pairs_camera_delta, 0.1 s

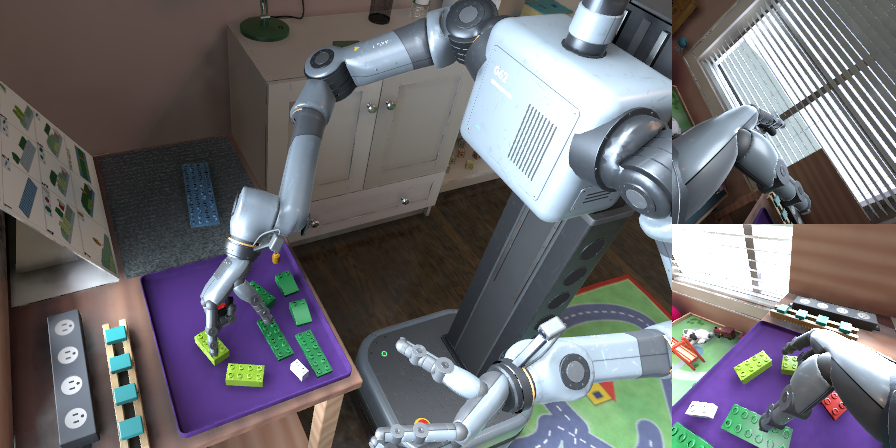R -173 193 930, 27 90 34, -85 39 -36, 64, tips 17 -8 123, 29 102 125, 6 44 75, -13 40 67. L 71 196 605, -95 -28 11, 28 -71 65, 96, tips 17 13 122, 29 -106 123, 6 -107 125, -18 -107 121. Base. Camera 849, 10 -71 -70

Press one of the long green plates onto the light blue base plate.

R: position x=+0 y=+0 z=+0 grip=+7 thumb thumb_x=+0 thumb_y=-5 thumb_z=-2 index index_x=+0 index_y=+3 index_z=-1 middle middle_x=+0 middle_y=+0 middle_z=+0 ring ring_x=+0 ring_y=+0 ring_z=+0 | base forward=+0 left=+0 turn_left=+0.0
